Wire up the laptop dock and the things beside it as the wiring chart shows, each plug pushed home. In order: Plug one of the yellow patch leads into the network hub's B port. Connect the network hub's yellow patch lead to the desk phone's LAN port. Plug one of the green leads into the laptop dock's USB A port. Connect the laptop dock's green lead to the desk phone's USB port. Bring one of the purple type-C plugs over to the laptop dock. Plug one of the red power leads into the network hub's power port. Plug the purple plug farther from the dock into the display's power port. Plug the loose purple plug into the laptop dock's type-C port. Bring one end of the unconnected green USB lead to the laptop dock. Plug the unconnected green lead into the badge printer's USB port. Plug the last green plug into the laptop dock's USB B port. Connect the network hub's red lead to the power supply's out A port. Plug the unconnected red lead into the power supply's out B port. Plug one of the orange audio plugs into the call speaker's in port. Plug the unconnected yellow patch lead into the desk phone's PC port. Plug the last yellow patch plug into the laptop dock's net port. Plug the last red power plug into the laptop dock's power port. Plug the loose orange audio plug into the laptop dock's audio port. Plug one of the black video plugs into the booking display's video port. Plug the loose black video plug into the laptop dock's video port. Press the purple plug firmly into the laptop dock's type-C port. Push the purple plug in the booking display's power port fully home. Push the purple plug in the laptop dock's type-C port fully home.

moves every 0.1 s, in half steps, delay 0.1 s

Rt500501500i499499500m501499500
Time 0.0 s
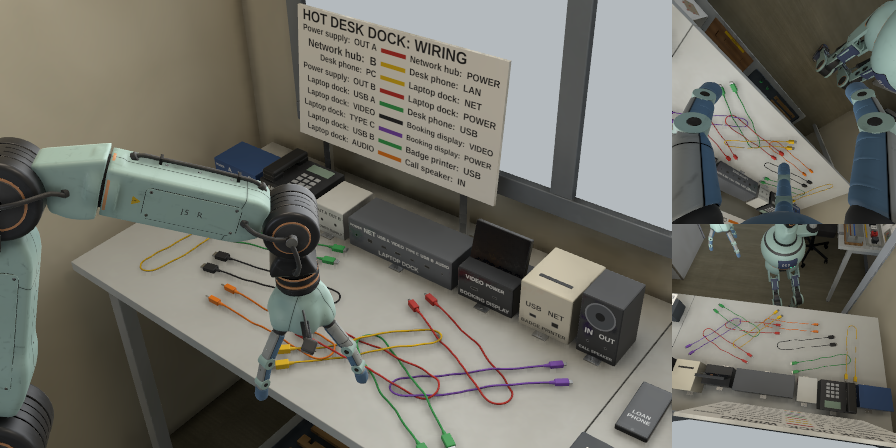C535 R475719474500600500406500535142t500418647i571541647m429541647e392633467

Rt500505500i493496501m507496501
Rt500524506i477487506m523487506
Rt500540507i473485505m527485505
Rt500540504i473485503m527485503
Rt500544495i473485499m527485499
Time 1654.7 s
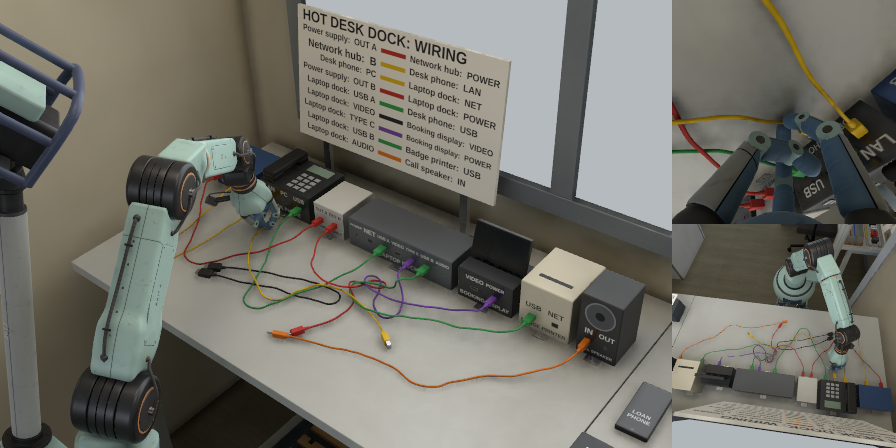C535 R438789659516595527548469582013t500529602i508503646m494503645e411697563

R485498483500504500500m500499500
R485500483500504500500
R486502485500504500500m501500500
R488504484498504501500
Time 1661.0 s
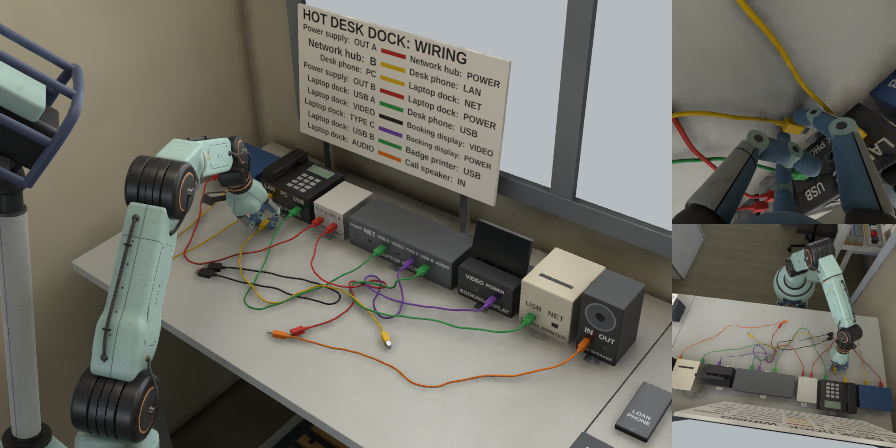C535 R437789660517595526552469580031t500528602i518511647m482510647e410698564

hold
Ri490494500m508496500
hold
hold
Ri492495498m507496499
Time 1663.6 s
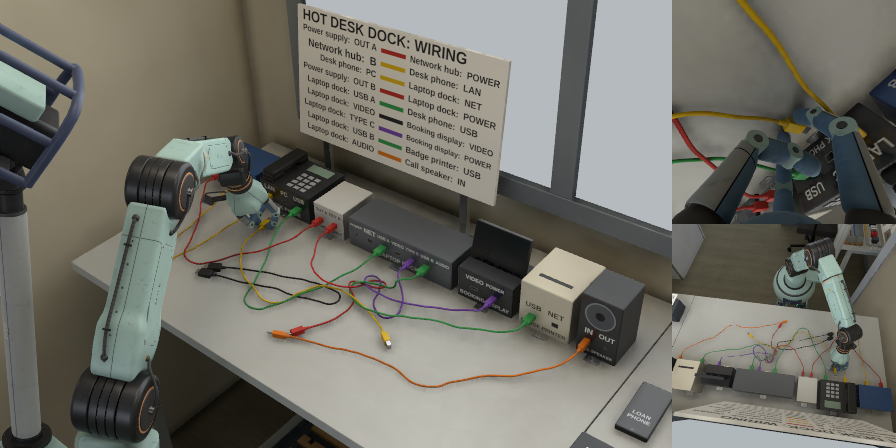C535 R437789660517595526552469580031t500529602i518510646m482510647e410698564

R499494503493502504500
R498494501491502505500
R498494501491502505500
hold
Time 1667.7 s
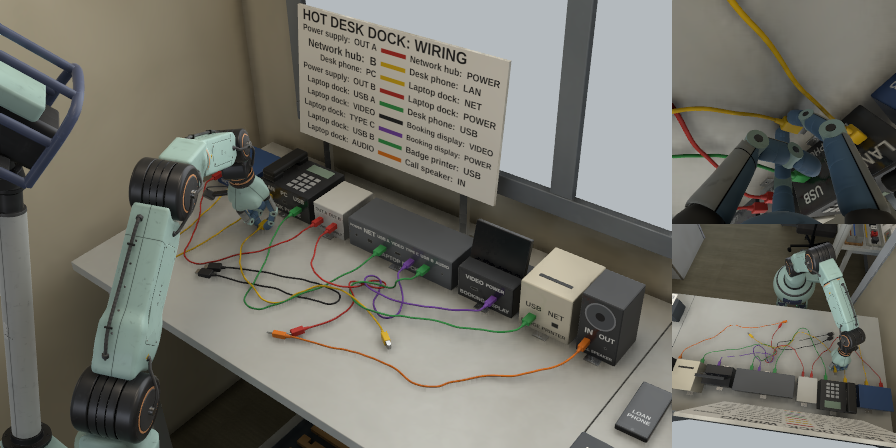C535 R436789660513597520554476581021t500529602i513505648m487505648e411701568

Ri481497490m519498490
hold
hold
hold
R499494498
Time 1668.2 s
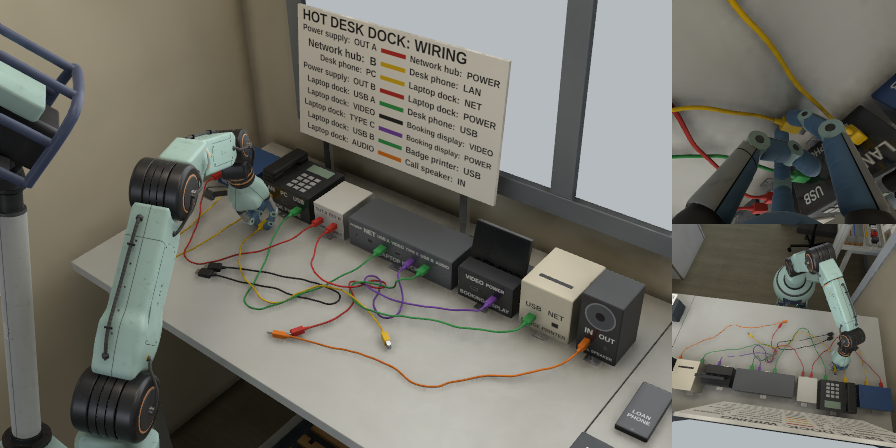C535 R436789660513597520554476581021t500528602i512504648m487504647e411701568

R499486498
R500480500
R504480502
R507480505502504499500
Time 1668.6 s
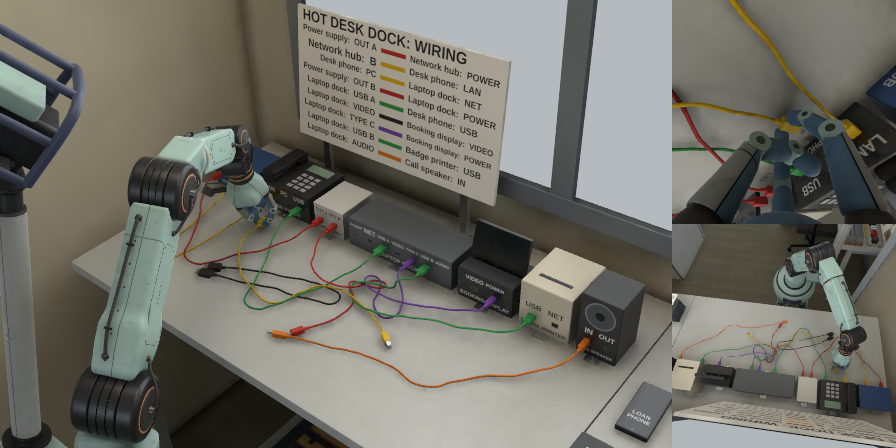C535 R436786660513597520554476581021t500529602i512504648m487504647e410700567

R512482509503510498500
R516488512505514497500
R518492515504512495500
R516494516502508496500
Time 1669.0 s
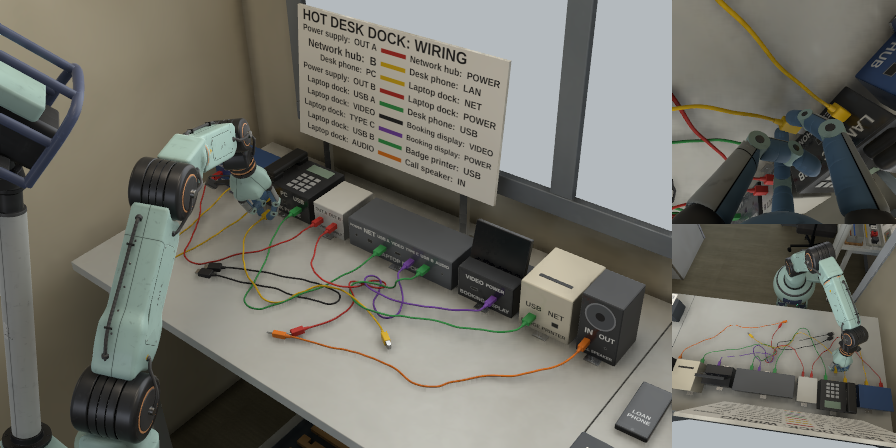C535 R439783662516596521560473576021t500529602i512504648m487504647e411700567

R516496516502506499500
R514498515
R510498513502500499500
hold
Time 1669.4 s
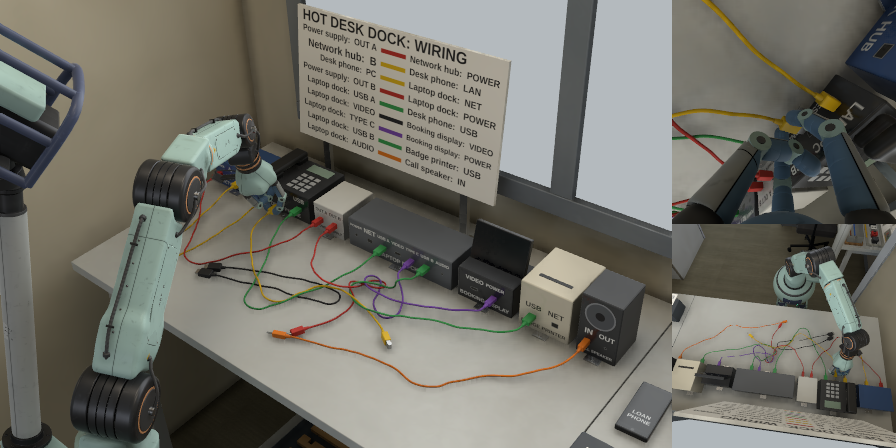C535 R443782666518596522562472573021t500528602i512504648m487504647e411703570

hold
R500500500
hold
hold
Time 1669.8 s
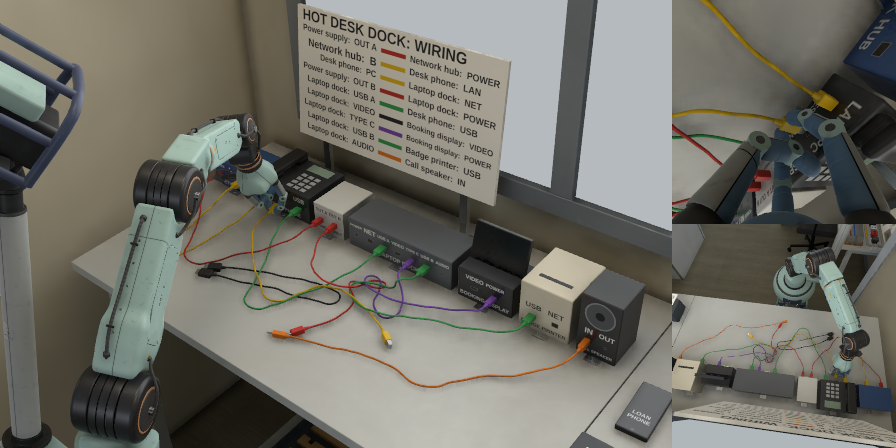C535 R443782666518596522562471573021t500529602i512504648m487504647e412704570

hold
hold
hold
hold
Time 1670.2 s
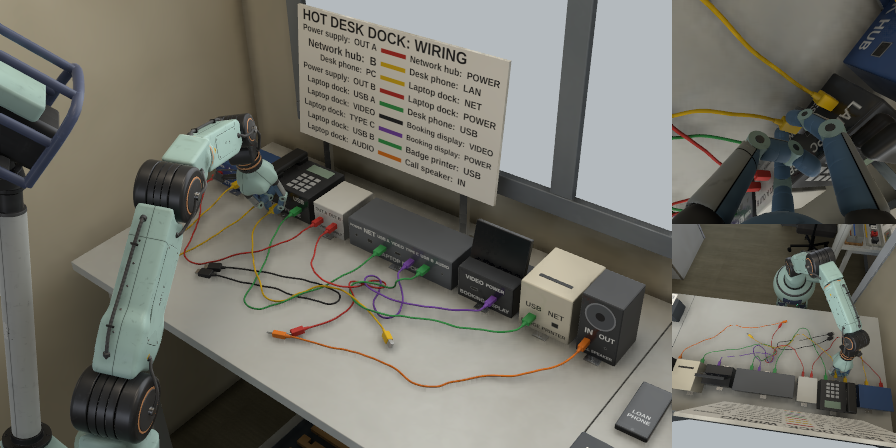C535 R443782666518596522562471573021t500528602i512504648m487504647e412704570

hold
hold
hold
hold
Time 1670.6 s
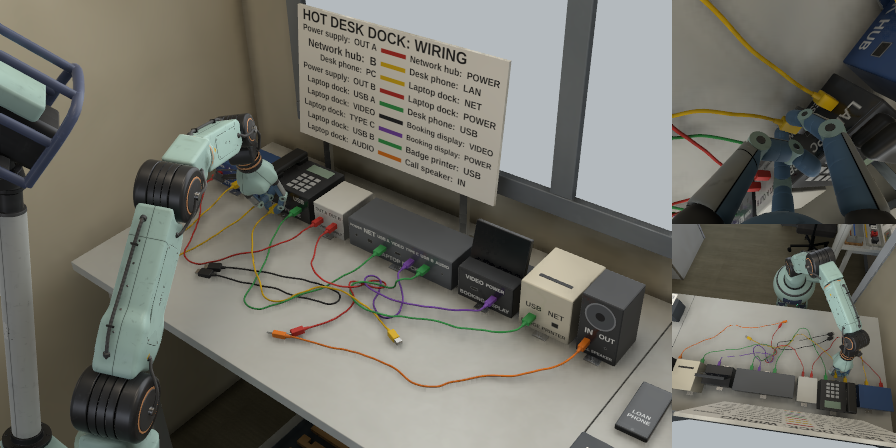C535 R443782666518596522562471573021t500529602i512504648m487504647e412704570

R503498501
R504498502
R505500504
hold
R502500503
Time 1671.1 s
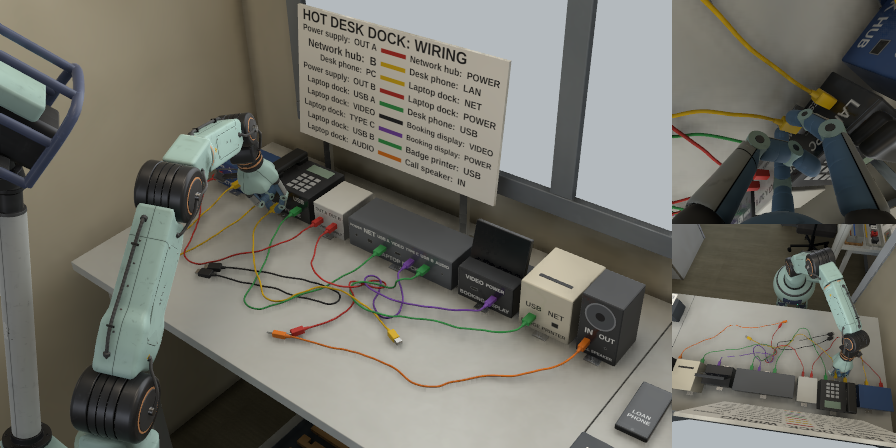C535 R444782667518596522562471573021t500529602i512504648m487504647e412704570

R503500505
R505500504
R504500502
R502500503
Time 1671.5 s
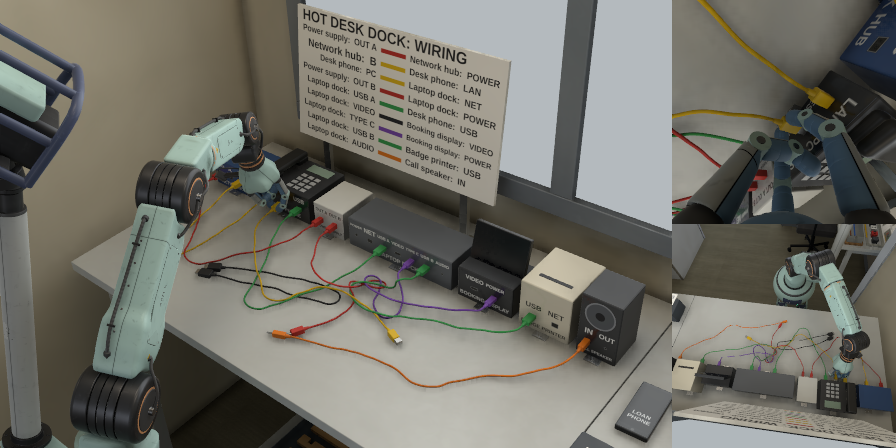C535 R445781668518596522562471573021t500528602i512504648m487504647e412705571

R502500503
R502500503
hold
hold
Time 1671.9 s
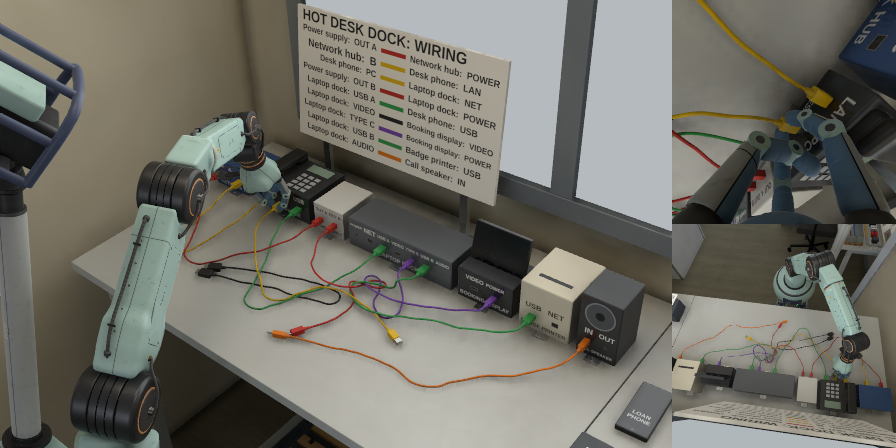C535 R445782668518596522562471573020t500529602i512504647m488504647e412706572

hold
hold
hold
R500500500502500499500i496504499m505504500
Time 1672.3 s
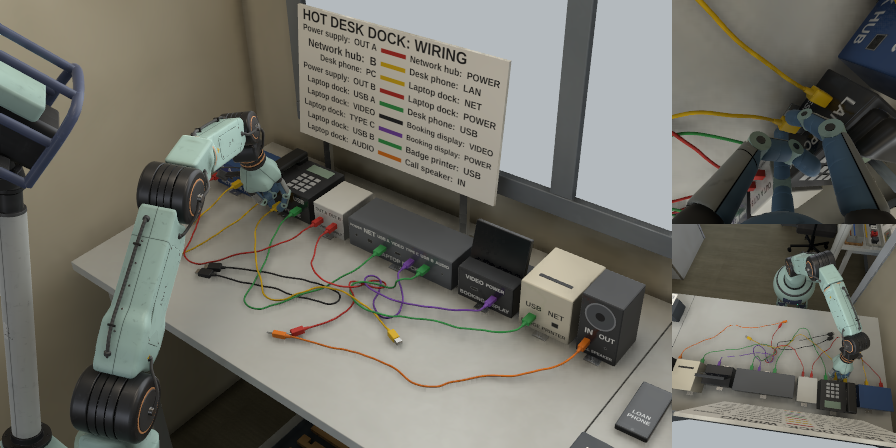C535 R445781668518596522562471573020t500528602i512504647m487503647e412706572

R501500502503500498500i495506498m507507499
R501500502502500496500i492507497m510509499
R501502502502500496500i489507496m513509497
R501502502i486503494m515505495
